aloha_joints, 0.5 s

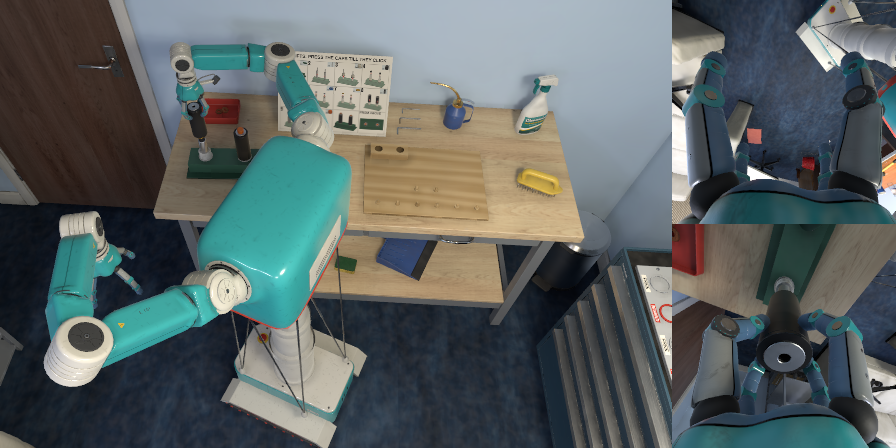R joints 70 65 -56 88 89 -97 -53, 506 -355 274, 0 0 -100, 0 100 0, 43, tips 0 -28 123, 28 0 123, 0 29 123, -28 0 123. L joints 148 91 -127 133 -57 80 -35, 291 307 391, 0 1 -100, 1 -100 -1, 126, tips 0 73 123, 73 0 123, 0 -73 123, -73 0 123. Torso joints 598. Base. Camera -418 675 1552, 21 -53 -83, -91 -40 3
[2.586, 1.581, -2.224, 2.324, -0.996, 1.399, -0.603, 1.00, 0.000, 0.073, 0.123, 0.073, 0.000, 0.123, 0.000, -0.073, 0.123, -0.073, 0.000, 0.123, 1.214, 1.132, -0.975, 1.530, 1.560, -1.699, -0.929, 0.34, 0.000, -0.028, 0.123, 0.028, 0.000, 0.123, 0.000, 0.029, 0.123, -0.028, 0.000, 0.123, 0.598, 0.000, 0.000, 0.000]

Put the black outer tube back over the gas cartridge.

[2.586, 1.583, -2.224, 2.325, -0.997, 1.399, -0.603, 1.00, 0.000, 0.073, 0.123, 0.073, 0.000, 0.123, 0.000, -0.073, 0.123, -0.073, 0.000, 0.123, 1.073, 1.079, -1.018, 1.523, 1.456, -1.550, -0.936, 0.22, 0.000, -0.012, 0.117, 0.005, 0.000, 0.113, 0.000, 0.005, 0.113, -0.006, 0.000, 0.113, 0.598, 0.000, 0.000, 0.000]
